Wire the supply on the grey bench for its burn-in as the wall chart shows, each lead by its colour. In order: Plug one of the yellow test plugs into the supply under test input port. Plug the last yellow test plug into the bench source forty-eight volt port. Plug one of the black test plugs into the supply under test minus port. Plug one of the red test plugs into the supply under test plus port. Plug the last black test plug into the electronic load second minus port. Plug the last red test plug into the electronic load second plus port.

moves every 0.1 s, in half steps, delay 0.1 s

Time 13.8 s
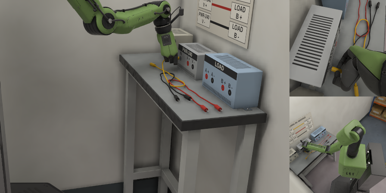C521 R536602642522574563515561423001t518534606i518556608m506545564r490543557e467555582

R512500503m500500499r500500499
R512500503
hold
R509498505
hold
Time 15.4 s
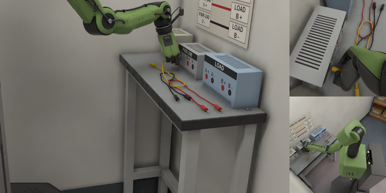C521 R537603642521573565521561424000t517535606i519556608m506545563r490543556e467556581

R520496510
R518496509
R518494509
hold
hold
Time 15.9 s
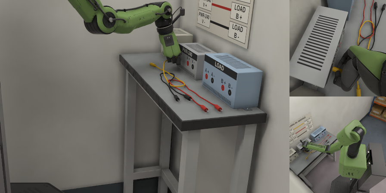C521 R538603643521573565521561424000t516535606i518556609m506545563r490543556e468555582

R518496509
hold
hold
R511496507
R503498503
R498500499
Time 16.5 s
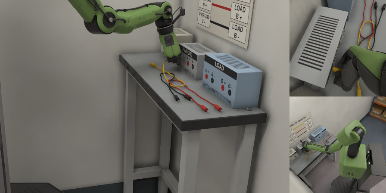C521 R538603643522573565521561424000t516535606i518556609m506545563r490543556e467555582

R493500496
hold
R494500498500500500500t503519488i505481486r500500499
Rt503520486i505479484
hold
Rt502516491i504483489
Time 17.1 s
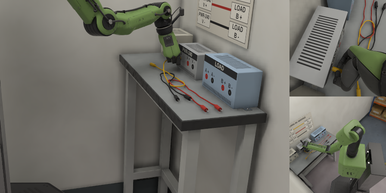C521 R538603642522572565522562424000t517535606i518556609m506545563r490543555e467556581

Rt500506497i501494497
Rt500499500i500501500
Rt500498500i500502500
Rt500496501i500503500
Rt500495500i500504499
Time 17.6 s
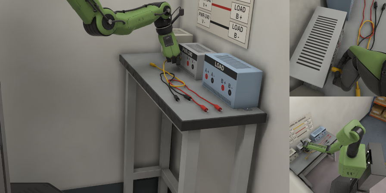C521 R538603642522572565522562424003t517533607i518558609m506545563r490543555e466556581

Rt500492500i499510499m500499505r500498505
Rt500496500i499507499m500498507r500499505
Rt500499500m500498508r500499505
Rm500500506r500499506
R499498498m500501504
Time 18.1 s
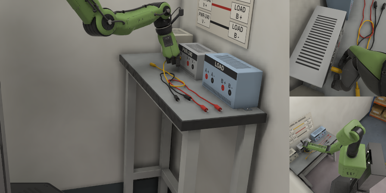C521 R537603642522573565521562424012t517527607i517566608m506542570r490541561e466556581

R492482490499496498500m500501503r500499504
R486468482497490495500
R475464485494476492500r500500501
R466470495492464492500
R465478505490454489500
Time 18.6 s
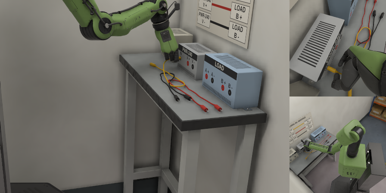C521 R532596639515574565537557427012t517527607i517566608m506543574r490540566e463559575

R468484512491446487500
R472488513489444487500
R474492514487444486500
R476494514488444484500
R477496515488444482500
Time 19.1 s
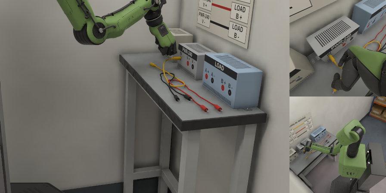C521 R524593642493581559576543450012t517527607i517566608m506543574r490540566e459562573

R477498515488446482500
R480500513486446482500
R482500512487446480500
R485502510485448479500
R485504509485448477500
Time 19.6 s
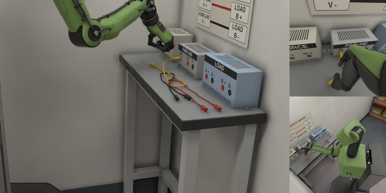C521 R519593644483589543596525486012t517527607i517566608m506543574r490540566e456564572

R487504509483448477500
R490506508483450477500
R492508508484450475500
R492512506484452473500
R495514505484456475500
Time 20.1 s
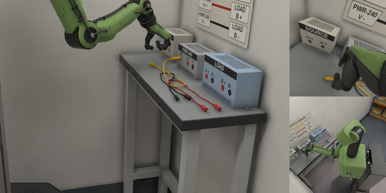C521 R517595645489597522595504530012t517527607i517566608m506543574r490540566e453565572

R497520505487464480500
R497524503490472483500
R498518501494484490500
hold
hold
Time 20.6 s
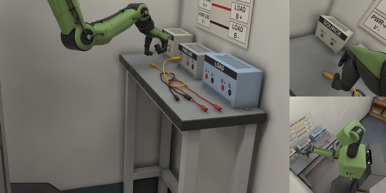C521 R516600645500599511584495553012t517527607i517566608m506543574r490540566e450566571

hold
hold
hold
R499500502
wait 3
R498500499t500498500i500502500
hold
R498500501
hold
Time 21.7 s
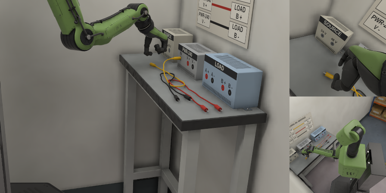C521 R516600646499599511584495553015t517526607i517568608m506543574r490540566e450566571

hold
hold
R500528500500500500500
R500554500
R498556499
R500542500
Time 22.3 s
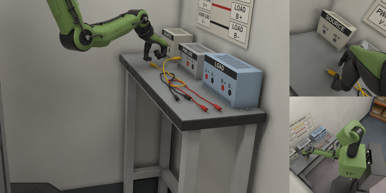C521 R516607646499599511584495554015t517526607i517568608m506543574r490540566e449567571

R500530500500500500500
R500522500
R500510500
hold
hold
Rt500504500i500495500
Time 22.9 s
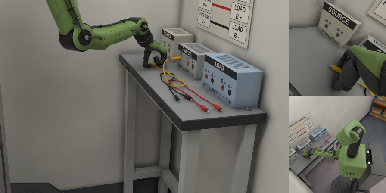C521 R516613646499599511584495554015t517526606i517568608m506543574r490540566e448567571

Rt500505500
Ri500495500
Ri501494500
hold
Rt501502500i501494500
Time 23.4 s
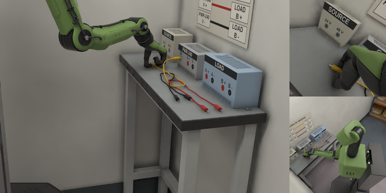C521 R516613646498599511584495554007t517530606i518560608m506543574r490540566e448567571

Rt500503500i500494500
Rt500503500i500494500
Rt500503500i500499499
Rt501502499i501497498
Rt501505497i501494496m500500497r500500497
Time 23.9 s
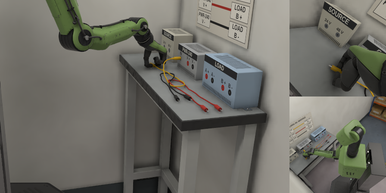C521 R516613646499599511584495554003t517532607i518557609m506543574r490540566e448567571

Rt501506496i502492495
Rt500506497m500500497r500500497
R499488504501504502500t500507497i502491495m500500497r500500497
R497474505504510507500m500500497
R493468512509520515500m500500497r500500497
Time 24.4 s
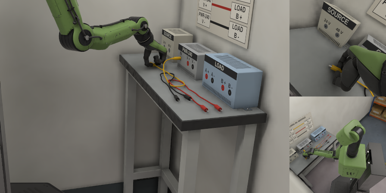C521 R515611646496599513586496551001t518534606i520556608m507544569r490540561e448567571

R489470518513528522500
R490474522514534524500m500500497r500501497
R490478522516538527500
R490480522516540527500
R489482520513540528500m500500497r500501498
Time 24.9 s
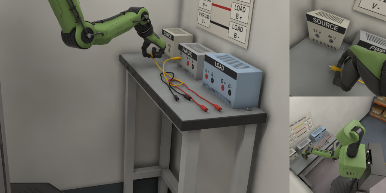C521 R512604652481593530597513522001t517534606i520556608m507544566r490541558e450565576

R490486520511540528500
R492488521512540526500
R494494521512540526500i500491496m500501499r500501499
R494494521510540525500
R495494519507542527500
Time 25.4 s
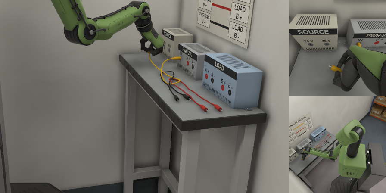C521 R510601658473584547594534492001t517534606i518556608m507544563r490543556e451564581

R497496518507542527500
R499498518506542524500
R499500518506542524500
R500500516504544524500
R500502516502544523500
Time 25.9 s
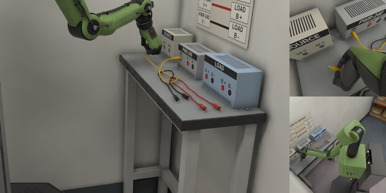C521 R509600663476575562573556461001t517534606i518556609m507545563r490543555e453560587

R502506515503544521500
R502508515501546521500
R502510515501546521500
R507510514499544518500
R511510513498540516500
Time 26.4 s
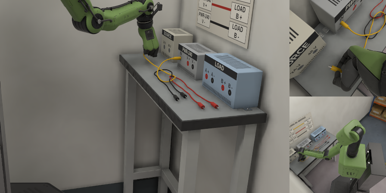C521 R511602668491570571535569437001t517534606i518556609m507545563r490543555e456555595

R514508510497532512500
R511504507498518506500
hold
hold
hold
hold
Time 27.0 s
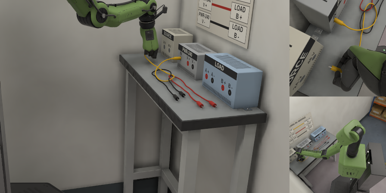C521 R513603670498570571521570432001t517534606i518556609m507545563r490543555e458552599

hold
hold
hold
R515500504500508500500
R531498508499516502500
R538498512499516502500
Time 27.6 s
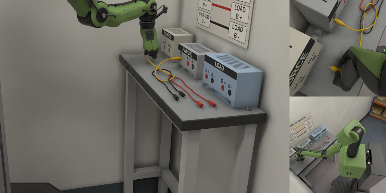C521 R514603670499570571520570431001t517534606i518556609m507545563r490543555e459551599

R536500512498512499500
R531498508498506499500
R524498504
R518498503
R514500504
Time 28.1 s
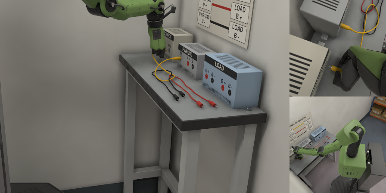C521 R523603673505571570513569429001t517534606i518556609m507545563r490543555e466543604

R514498504
R512498503498500499500
R510494501t503506496
R509490498
R506494500
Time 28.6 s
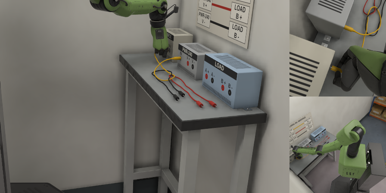C521 R525603673505572569513568428001t517534606i518556609m507545563r490543555e469539606

Rt500507497i502490495
hold
hold
R501500502
Rt501513493i503485490m500500501r500500501
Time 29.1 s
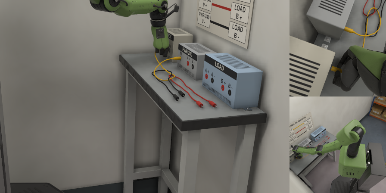C521 R526602673505572569513568428001t517534606i518556609m507545563r490543555e469539606

Rt503520488i505479485
R505500503505502497500t503521487i505478484
R509498506508502494500
R511498505506502493500m500500499
R513498506
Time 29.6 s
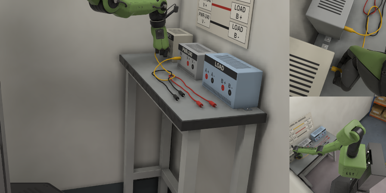C521 R526602673507570571514570430000t517535606i519555608m507545563r490543556e468541605

R514496508
R516496509
R516496509
R518494509
R516496509
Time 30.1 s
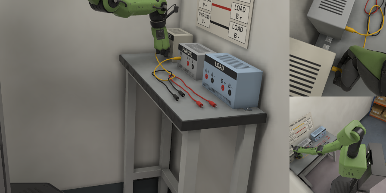C521 R527602674509569571515570430000t516535606i519556609m507545563r490543556e469540605

R516494509
hold
hold
hold
R509494506
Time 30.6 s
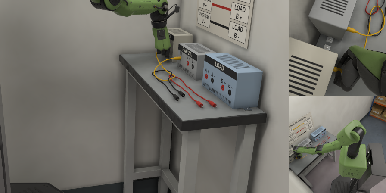C521 R528603674509570571515570430000t515535606i518556609m507545563r490543556e470538606

R501496502
R496496499
R492498498
R492498498
hold
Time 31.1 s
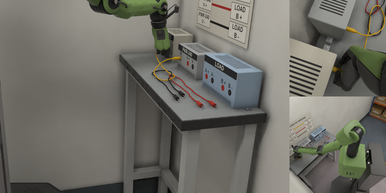C521 R528603674509569572515570431000t516535606i519555609m507545562r490543556e468541604

hold
hold
Rt502515491i503485489m500500503r500499502
R494500498500500500500t501504497i500499496m500498507r500498506
Rt501494500i499509499m500498508r500498507
R494500498t500493500i498511499m500499508r500498507
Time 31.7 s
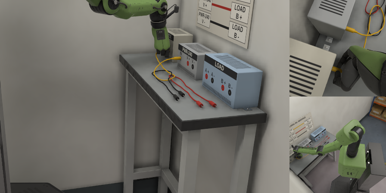C521 R527603674509569572515570431000t517535606i519556608m507544566r490542558e468541604

Rt500492501i499510500r500499507
Rt500497500i500505500m500501503
Ri500501500r500501504
R501498496i500499500
R496482484498498499500r500501500
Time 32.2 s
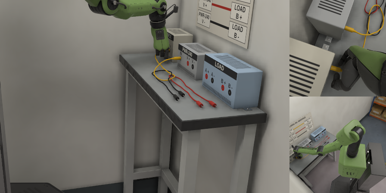C521 R527603674509569572515570431013t518528606i518567607m507543574r490540569e467542604

R490464466497494497500
R485456440494482490500r500500498
R484460419492468483500
R489470408490456477500r500500498
R496482406487448472500
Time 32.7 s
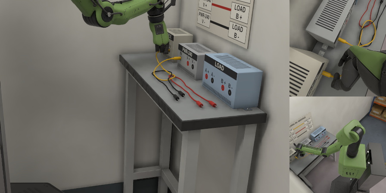C521 R524594661504571570528566431012t518528606i517567607m507543574r490541567e463553593

R501494409483446471500
R506502415479446470500
R509504420477448471500
R508502423477450471500
R507502427474450472500
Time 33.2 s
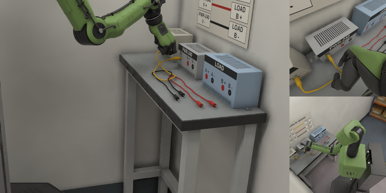C521 R525593637494583556574541447012t518528606i517567607m507543574r490541566e460562570

R508504430472450474500
R510506432469450475500
R509508436467450477500
R510514439466452479500
R512518441464452480500
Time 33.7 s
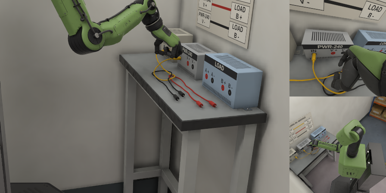C521 R527595616497597526599507486012t518528606i517567607m507543574r490541566e459563548

R512520441463452482500
R511520443463452482500
R510516447463452482500
R509510451463454484500
R507502458469460485500
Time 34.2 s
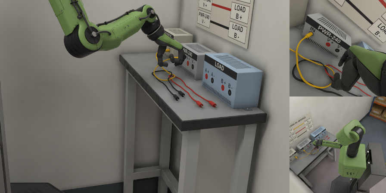C521 R531600601508600496596493526012t518528606i517567607m507543574r490541566e459561536

R504500468474468487500
R501500482485482494500
hold
R500498500500500500500
hold
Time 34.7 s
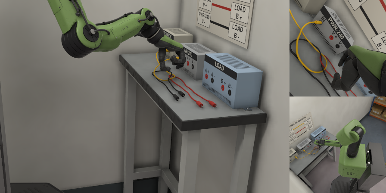C521 R532600593520596480587492549012t518528606i517567607m507543574r490541566e459559530

R500500500
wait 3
R500500500
hold
hold
B500500496
B500500482
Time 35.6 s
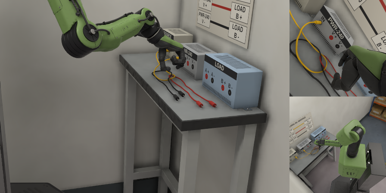C521 R532600593520596480587492549012t518528606i517567607m507543574r490541566e459559529

R501500498 B500500463
B500500448
B500500440
R498500498 B500500439
R498500500500500500500 B500500445
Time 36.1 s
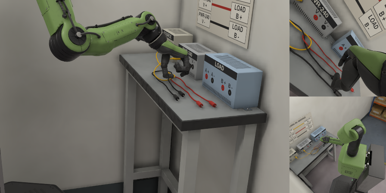C521 R534600567516596477594492534012t518528606i517567607m507543574r490541566e452559519

B500500460
B500500479
R502500504
hold
hold
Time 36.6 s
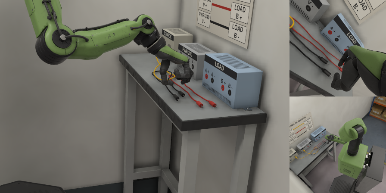C521 R533600552514596476597492524012t518528606i517567607m507543574r490541566e445559510

hold
hold
R502526502502498502500t500498500i500502500
R502550506502498504500
R502552504502498504500
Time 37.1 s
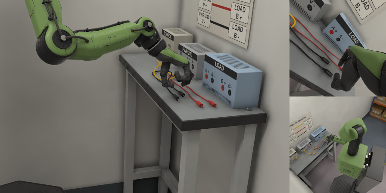C521 R533604553513596477597493525014t518527606i517567607m507543574r490541566e445560511

R500542502502498502500
R500530500502498502500
R498522500t499499500
hold
hold
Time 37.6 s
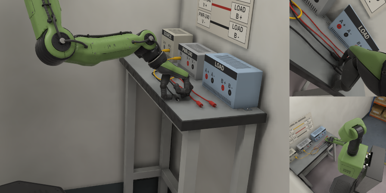C521 R533613553511597478596495526015t517526606i517568607m507543574r490541566e444562514

R500502500t500500501
hold
Ri499500501
R500504500
R502506498
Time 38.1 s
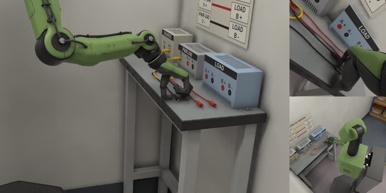C521 R533613553511597478596495527015t516526606i517569608m507543574r490541566e443562515

R502508498t501499501
hold
Rt502499501
hold
R500506498498498500500t502503501i501496500
R500504498492488498500t502504501i501495500
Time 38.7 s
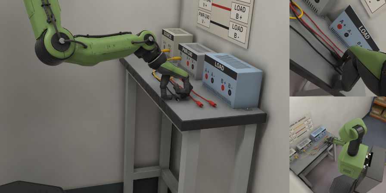C521 R533613553511597479596495527015t516526606i517568608m507543574r490541566e444562515

R498502496486476496500i501495500
R498502496484472494500t501504500i500496500
R498504496484470492500
R496504496484470492500t500502500
R496504498482470492500t500502501
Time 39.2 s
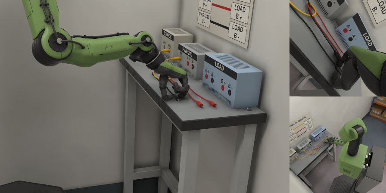C521 R532613553521593471589494545008t518530606i518563608m507543574r490541566e441562513

R496504500484470490500t500499500i500498499
R498504502484472490500t500502498i501495498m500500498r500500498
R498504502484472490500t500505497i501492497m500500497r500500497
R498504500484470488500m500500497r500500497
R498502500486470486500m500500497r500500497
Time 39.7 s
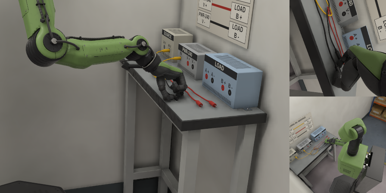C521 R532612553540585465572495569003t517533605i519558606m507543572r490541564e438561509

R498502500486472484500t500503500i500497500m500500497r500500497
R500502500488472484500t500501500i500498500m500500497r500500497
R500502500488474484500i500498500m500500497r500500497
R500504498488474482500t500499500i500499499m500501498r500501498
R500504498490472480500i500499500m500501500r500501500
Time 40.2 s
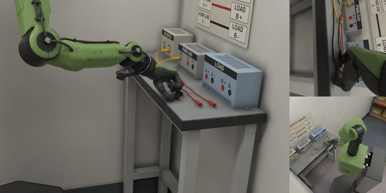C521 R533612554560574469551495586002t517534605i518558607m507543567r490541559e434560506

R498504498490474480500t500498501m500500502r500500502
R498502500490474480500i500499500m500499503r500499503
R500504500492476478500m500499503r500499503
R500504498494478478500m500500503
R500502498496486486500r500500502
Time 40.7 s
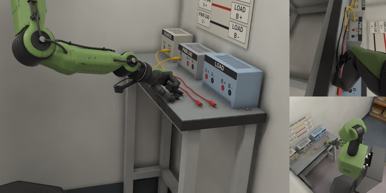C521 R533611554578559478531495595004t517532605i518559608m507543569r490541562e432559503

R500502498t501499501
Ri500499500m499500501
Rr500500501
Rm500500501
R500502500500502502500i500499499
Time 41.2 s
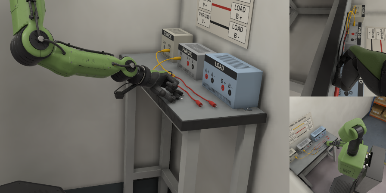C521 R533611554582554482524494597004t517532605i518559608m506543572r490541564e431559502

R500502502502510510500t500499500i500500499m501500500
R500502502506516516500i500501500m500500499r500500499
R500502504506516516500t500498500i500502500
R500502504504514512500
R500502502502508508500
